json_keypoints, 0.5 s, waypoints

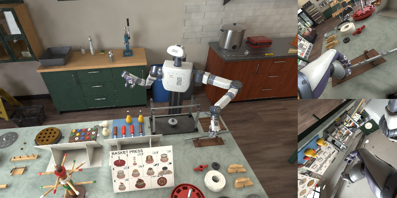R 249 -460 236, 100 2 0, -2 100 -2, 36, tips 15 21 124, 24 72 125, 6 72 125, -10 40 66, -21 39 59. L 571 366 66, 11 -16 -98, -94 -34 -5, 1, tips 14 -38 124, 23 -54 126, 6 -54 125, -10 -43 56, -21 -40 52. Base. Camera 1674 139 1274, -76 -21 -62, -24 97 -3
{"right": {"points": [129.3, -462.8, 236.5, 250.0, -487.9, 236.5, 248.7, -432.2, 235.6], "thumb": [15.1, 21.4, 124.3], "index": [24.1, 71.9, 125.0], "middle": [6.5, 72.5, 125.3], "ring": [-9.9, 40.1, 66.2], "little": [-21.4, 38.7, 59.4]}, "left": {"points": [558.0, 385.0, 183.7, 561.1, 362.5, 65.4, 581.0, 369.8, 66.4], "thumb": [14.4, -37.6, 124.2], "index": [23.4, -53.5, 125.7], "middle": [6.4, -54.0, 124.8], "ring": [-9.8, -43.0, 55.8], "little": [-20.9, -40.0, 52.4]}, "base": [0.0, 0.0, 0.000]}

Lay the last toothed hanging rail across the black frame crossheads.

{"right": {"points": [129.0, -463.0, 236.4, 249.6, -488.1, 236.4, 248.3, -432.3, 235.6], "thumb": [14.9, 21.5, 124.3], "index": [24.1, 71.8, 125.0], "middle": [6.4, 73.2, 125.2], "ring": [-10.0, 40.1, 66.1], "little": [-21.1, 38.7, 59.6]}, "left": {"points": [558.6, 322.1, 331.4, 562.1, 275.8, 220.2, 580.9, 282.6, 219.8], "thumb": [15.9, -52.7, 119.0], "index": [21.7, -45.5, 122.6], "middle": [5.4, -48.3, 122.0], "ring": [-10.0, -43.3, 55.2], "little": [-20.3, -39.9, 52.9]}, "base": [-0.1, 0.2, 0.000]}
